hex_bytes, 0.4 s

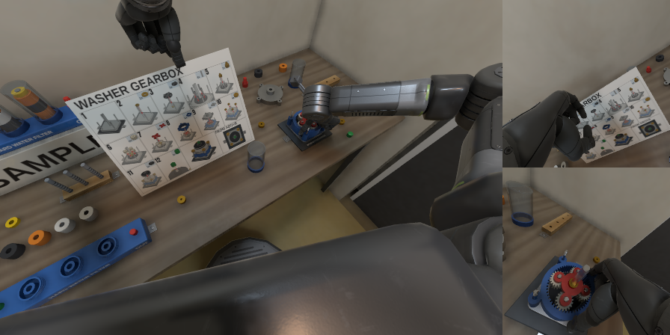R 228 516 463, -8 99 14, 85 0 53, 67, tips 17 -11 123, 15 98 126, 6 45 63, -10 43 56, -22 42 51. L -150 222 363, 1 100 0, 60 0 -80, 6, tips 17 -32 106, 18 -62 108, 6 -44 75, -10 -40 66, -22 -39 59. Base. Head -12 59. Camera 565, 0 87 49, 100 -1 0

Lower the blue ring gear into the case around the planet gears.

8687FD59E80080080046B7FD7EF7FF8008008008007F98218017F880E8008008008008047FF800800800F0F800800800800800800800800800800800800800800800800800800800800
